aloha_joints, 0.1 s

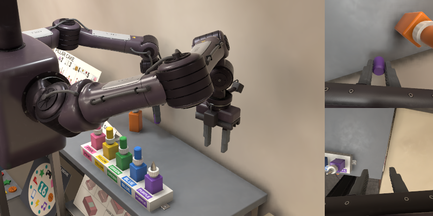R joints 133 56 -130 105 -81 21 119, 466 -322 247, 0 0 -100, 23 -97 0, 42. L joints 87 19 -101 55 -72 3 101, 631 146 80, 9 -4 -100, 44 90 0, 22. Torso joints 805. Base. Camera -328 -1072 920, 56 69 -46, 78 -63 0
[1.510, 0.329, -1.771, 0.958, -1.257, 0.057, 1.763, 0.20, 2.327, 0.976, -2.276, 1.833, -1.422, 0.367, 2.074, 0.38, 0.805, 0.000, 0.000, 0.000]

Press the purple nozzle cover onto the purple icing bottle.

[1.548, 0.340, -1.785, 1.065, -1.268, 0.057, 1.842, 0.13, 2.325, 0.979, -2.277, 1.836, -1.420, 0.363, 2.075, 0.38, 0.807, 0.000, 0.000, 0.000]
